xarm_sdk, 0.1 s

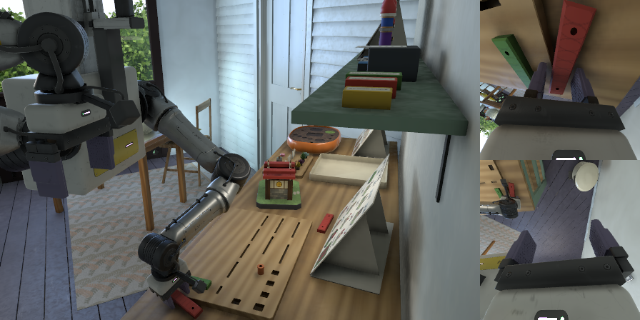R 312 -413 501, 0 0 -100, 0 -100 0, 94. L 269 -90 27, 3 30 -95, -43 -86 -29, 44. Base. Camera 664 -821 690, -26 91 -34, 96 27 -2
right.set_servo_cartesian([311.9, -413.4, 501.0, 180.0, 0.0, 0.0])
right.set_gripper_position(850)
left.set_servo_cartesian([269.4, -90.0, 26.6, -163.2, 6.0, -25.0])
left.set_gripper_position(397)
base.move(0.0, 0.0, 0.0)

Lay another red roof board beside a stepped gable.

left.set_gripper_position(35)
base.move(-0.1, 0.0, 0.0)
